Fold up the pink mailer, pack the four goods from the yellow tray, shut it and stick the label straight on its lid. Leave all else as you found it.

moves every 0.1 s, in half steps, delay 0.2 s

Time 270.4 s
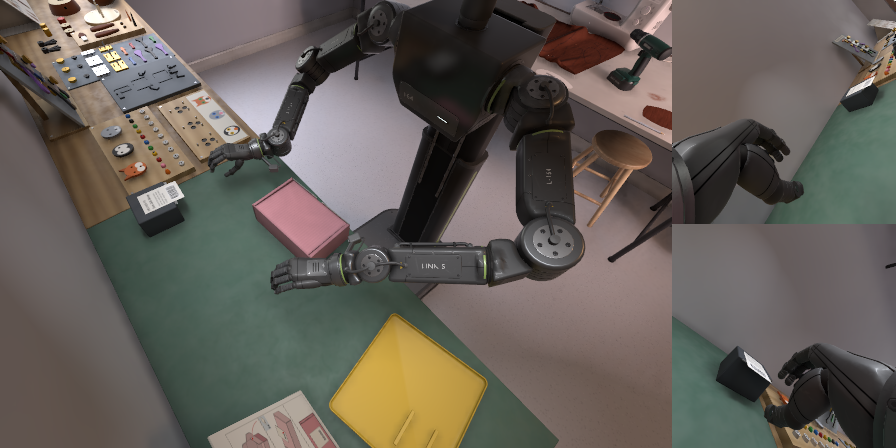C556 R420690424433571477433429477035t513516604i518563605m504563605r489564602l477566592e488653508 L482668325447585498585553504035t512485605i518437605m503437605r489436602l477434592e597623322

Rt500490501i500511502m500507501r500491498l501496500
Rt500481501i501518501m501517502r501475483l504479493
Rt500478498i502518499m501522500r502472466l505469478
Rt500484498i502515498m502519499r502481461l504474464
Rt500492498r501494472l501488467
Rl501498483
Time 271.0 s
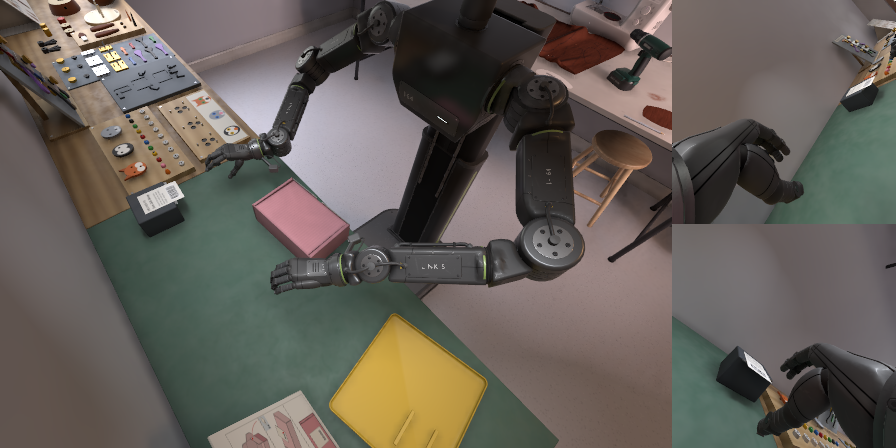C556 R420690424433571477433429477075t513495605i519583606m504582606r491536576l481538578e488653508 L482668325447585498585553504035t512485605i518437605m503437605r489436602l477434592e597623322

hold
R498500500t500502501i500498501m500498500r500500498l501501497
R478508495496490504500t500507501i500492501m500493500
R451518487495480508500t500512501i500489500m500489500
R431524483495470510500t500511501i500490500m500489500l500500499
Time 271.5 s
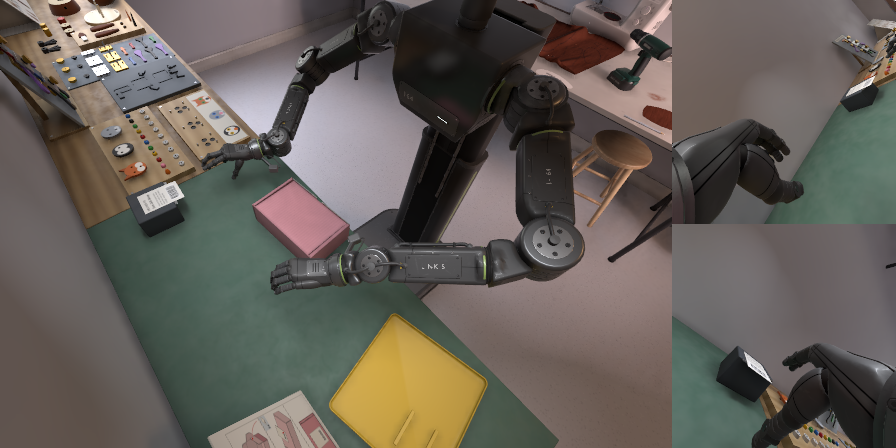C556 R420691424433571477433429477081t513490604i520587605m506589605r491533557l482532552e488653508 L482668325447585498585553504035t512485605i518437605m503437605r489436602l477434592e597623322

R420524479495466508500i500491499m500489500
R414520476498464504500t500504499i500489500m500488500
R414514474502466500500t500503498i500489500m500488500
R437508480504474498500t500507499i500489500m500488500
Rt500510500i500495500m500494500
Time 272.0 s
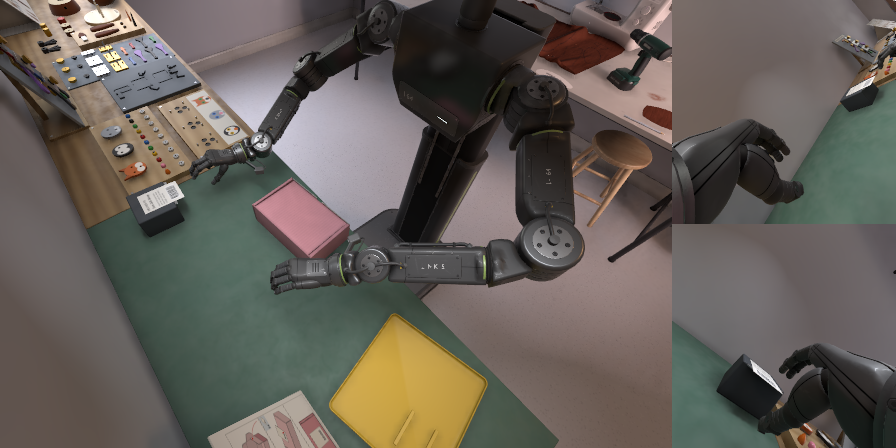C556 R404695418436565459444424466053t513504605i520568605m506570606r492533556l482533550e485654499 L482668325447585498585553504035t512485605i518437605m503437605r489436602l477434592e597623322

Rt500511500i500495500m500494500
Rt500502500m500498500
R500498502t501514497i499490498m499490497r500501498l500500499
Rt500503500i500499500m500499500r500501500l500499500
Rt500502500i500501500l501500500
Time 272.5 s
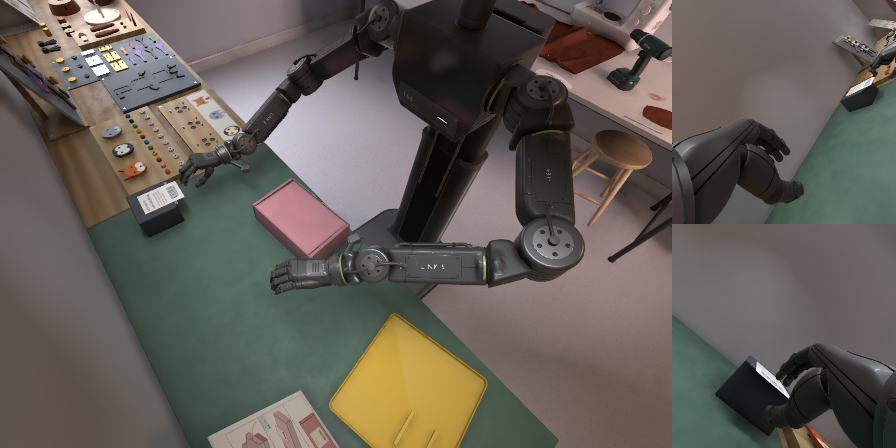C556 R398696416441567455446426460032t513515605i520559606m505559606r492533556l482533550e483653495 L482668325447585498585553504035t512485605i518437605m503437605r489436602l477434592e597623322

Rt499499501i501504501r500500501
R496498494i500502500
R479500481
R466502472
R462500471
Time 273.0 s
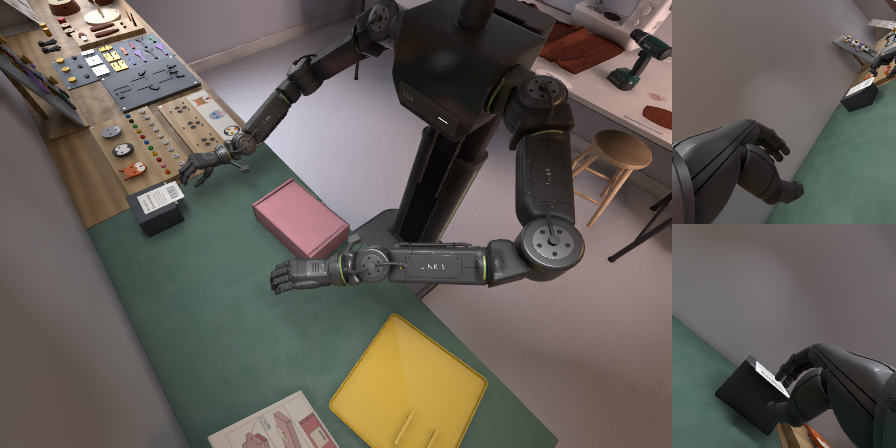C556 R397696416441567455446426460026t512520604i520558605m505559606r492534555l483533550e482653493 L482668325447585498585553504035t512485605i518437605m503437605r489436602l477434592e597623322

R468500476
R473498480
R481498485
R487496491
hold
